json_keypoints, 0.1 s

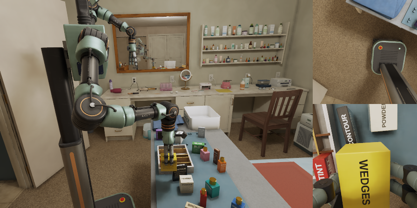R 323 -409 157, 0 0 -100, -40 -92 0, 52, tips 0 -35 145, 12 34 146, -12 34 146. L 374 321 542, 0 0 -100, 0 -100 0, 126, tips 0 75 145, 12 -74 147, -12 -74 147. Base. Camera 35 -1016 633, 35 89 -30, 93 -37 -3
{"right": {"points": [323.8, -409.0, 277.2, 337.7, -376.1, 157.1, 309.2, -442.3, 157.3], "thumb": [0.0, -35.0, 145.2], "index": [11.5, 34.1, 146.3], "middle": [-11.5, 34.4, 146.4]}, "left": {"points": [374.6, 321.0, 662.0, 374.4, 248.0, 542.0, 374.4, 394.1, 542.0], "thumb": [0.0, 75.1, 145.4], "index": [11.5, -74.1, 146.5], "middle": [-11.5, -74.1, 146.5]}, "base": [0.0, 0.0, 0.000]}

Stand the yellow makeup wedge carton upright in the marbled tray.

{"right": {"points": [360.6, -371.7, 277.2, 371.3, -345.3, 157.1, 349.2, -398.3, 157.3], "thumb": [0.0, -26.1, 143.6], "index": [11.5, 26.7, 145.3], "middle": [-11.5, 26.9, 145.4]}, "left": {"points": [374.4, 321.7, 661.9, 374.3, 248.6, 541.9, 374.3, 394.7, 541.9]}, "base": [0.0, -0.1, 0.000]}
